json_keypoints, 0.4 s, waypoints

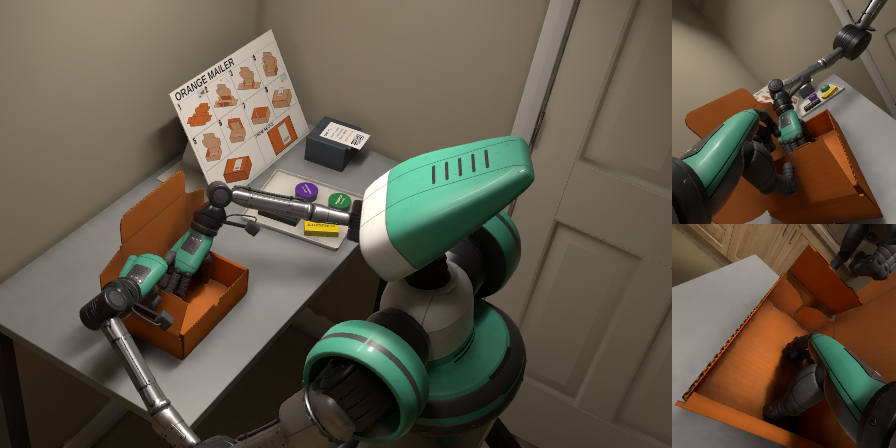R 573 -32 816, 2 1 -100, 0 100 1, 83, tips 16 -4 124, 21 94 126, 4 94 125, -12 97 122, -27 95 107. L 548 86 938, 10 -53 -84, -17 83 -54, 28, tips 17 -17 107, 16 -76 107, 6 -44 74, -10 -40 66, -21 -39 60. Base. Camera -243 1056 2158, 32 -70 -64, -86 -50 12
{"right": {"points": [570.7, -33.4, 936.1, 572.6, -83.3, 815.5, 572.6, 19.8, 816.9], "thumb": [15.5, -4.2, 124.1], "index": [21.0, 93.6, 125.7], "middle": [4.5, 94.1, 124.7], "ring": [-12.4, 96.6, 121.8], "little": [-27.4, 95.2, 106.9]}, "left": {"points": [535.2, 149.2, 1038.8, 543.6, 105.5, 924.8, 551.5, 66.2, 950.4], "thumb": [16.6, -17.2, 106.6], "index": [16.2, -75.9, 107.1], "middle": [5.9, -43.6, 74.4], "ring": [-9.9, -40.2, 65.9], "little": [-21.4, -39.2, 59.7]}, "base": [0.0, 0.0, 0.000]}

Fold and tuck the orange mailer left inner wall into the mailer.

{"right": {"points": [572.2, -34.4, 919.5, 572.7, -85.0, 799.3, 572.9, 16.9, 799.6], "thumb": [15.4, -1.5, 124.5], "index": [21.2, 94.6, 125.5], "middle": [3.8, 95.1, 125.7], "ring": [-12.3, 96.7, 121.8], "little": [-27.6, 96.9, 106.7]}, "left": {"points": [540.9, 126.0, 1036.2, 546.7, 81.9, 922.3, 552.2, 42.9, 947.3], "thumb": [16.4, -17.6, 106.3], "index": [16.2, -75.8, 107.1], "middle": [5.7, -43.7, 73.9], "ring": [-10.5, -40.2, 65.9], "little": [-21.1, -39.3, 59.4]}, "base": [0.0, -0.1, 0.000]}
